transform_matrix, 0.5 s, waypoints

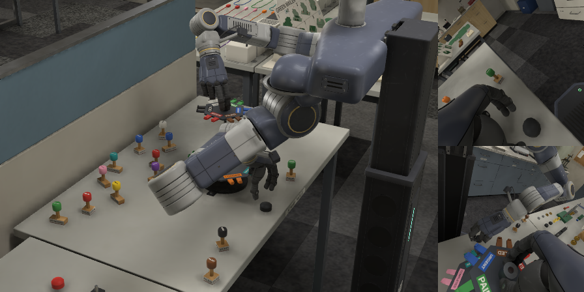R 394 -82 246, -15 -8 -99, -53 85 2, 18, tips 15 29 124, 23 61 126, 7 62 125, -10 43 56, -22 42 50. L 226 9 59, 0 0 -100, 17 98 0, 49, tips 15 -15 124, 23 -79 125, 7 -79 125, -10 -40 66, -21 -39 60. Base. Camera -366 1414 1005, 41 -78 -47, -89 -46 1
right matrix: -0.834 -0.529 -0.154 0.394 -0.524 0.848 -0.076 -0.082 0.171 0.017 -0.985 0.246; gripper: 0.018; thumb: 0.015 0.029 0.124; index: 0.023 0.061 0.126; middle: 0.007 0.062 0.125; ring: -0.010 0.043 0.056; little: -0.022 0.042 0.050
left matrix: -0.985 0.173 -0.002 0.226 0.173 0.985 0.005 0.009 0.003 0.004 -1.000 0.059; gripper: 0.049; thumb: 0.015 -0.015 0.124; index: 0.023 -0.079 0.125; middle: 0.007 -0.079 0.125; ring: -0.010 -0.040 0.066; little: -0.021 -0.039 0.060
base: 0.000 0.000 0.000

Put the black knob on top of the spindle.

right matrix: -0.770 -0.619 -0.152 0.384 -0.612 0.785 -0.097 -0.069 0.180 0.018 -0.984 0.240; gripper: 0.003; thumb: 0.016 0.046 0.119; index: 0.022 0.054 0.123; middle: 0.006 0.054 0.122; little: -0.021 0.042 0.050
left matrix: -0.985 0.172 -0.003 0.226 0.172 0.985 0.005 0.009 0.004 0.005 -1.000 0.059; index: 0.024 -0.079 0.126; middle: 0.007 -0.079 0.126
